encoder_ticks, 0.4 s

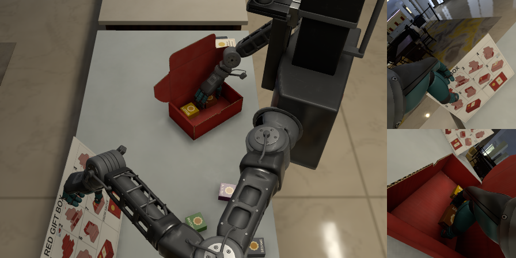R joints 19 71 -63 104 85 -22 -49, 394 -310 22, 10 -5 -99, 47 88 0, 69, tips 15 3 125, 21 88 125, 4 87 126, -13 86 122. L joints 79 94 -79 120 72 -62 37, 467 443 343, -7 -1 -100, -99 -11 7, 35, tips 15 -22 124, 21 -71 125, 4 -72 125, -12 -73 122. Torso joints 450. Base. Camera -41 928 1416, 24 -59 -77, -92 -39 1
2268,2861,1335,3226,3016,1793,1485,69,15,3,125,21,88,125,4,87,126,-13,86,122,2942,3121,1152,3415,2863,1339,2470,35,15,-22,124,21,-71,125,4,-72,125,-12,-73,122,450,0,0,2048

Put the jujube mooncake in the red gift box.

2271,2872,1338,3241,3011,1789,1497,74,15,3,124,21,91,125,4,91,126,-13,91,122,2942,3121,1152,3416,2863,1339,2470,35,15,-22,124,21,-72,125,4,-72,125,-12,-73,122,450,0,0,2048
